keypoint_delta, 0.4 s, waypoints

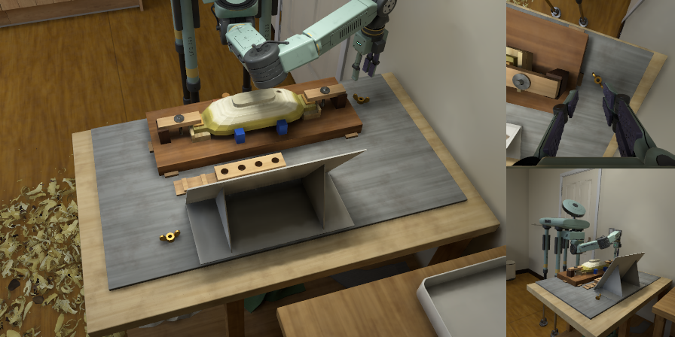R 343 975 1179, -1 100 0, 84 0 54, 42. Base. Camera 1120, 1 78 63, 100 -1 0

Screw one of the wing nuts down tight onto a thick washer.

R517540508523500478477500521
